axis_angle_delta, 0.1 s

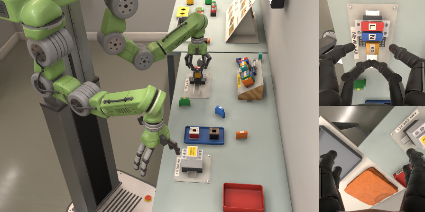R 486 -206 193, 0 0 -100, 35 94 0, 126, tips 18 -74 147, 18 74 147, -18 74 147, -18 -74 147. L 270 489 97, -1 0 -100, 92 40 -1, 63, tips 18 39 146, 18 -40 146, -18 -5 146, -18 5 146. Base. Camera 1037 -947 1142, -46 64 -62, 84 53 -7

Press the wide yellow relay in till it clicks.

right position: 0.0 0.0 0.0; ring: 0.0 0.0 0.0
left position: -0.8 1.7 0.1; rotation: 0.53 -0.85 -0.01 0.4; gripper: 6.3; thumb: 0.0 0.0 0.0; index: 0.0 -0.1 0.0; middle: 0.0 4.1 -3.1; ring: 0.0 -4.0 -3.1
base: 0.0 0.0 0.0
